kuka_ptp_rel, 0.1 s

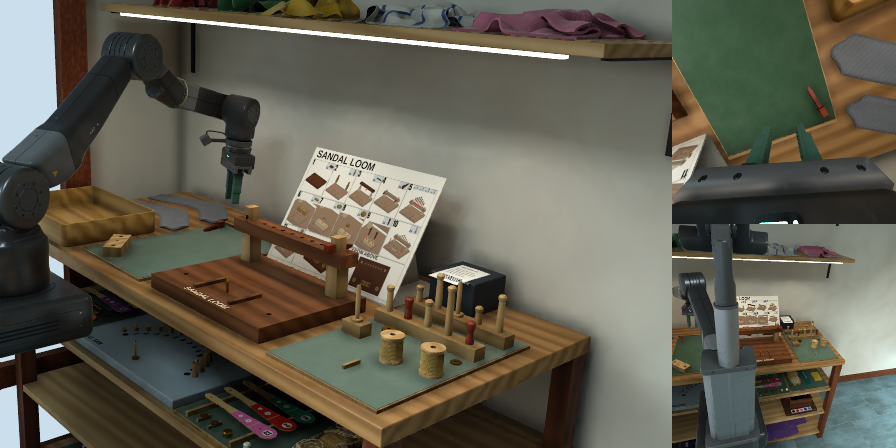R joints -20 63 42 5 78 -144, 718 188 115, -8 6 -100, 29 96 3, 34. Torso joints 480. Base. Camera -520 -1515 626, 66 70 -26, 73 -68 5

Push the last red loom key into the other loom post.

PTP_REL {A1 -1.49, A2 2.78, A3 -4.40, A4 -0.87, A5 2.49, A6 -4.85}
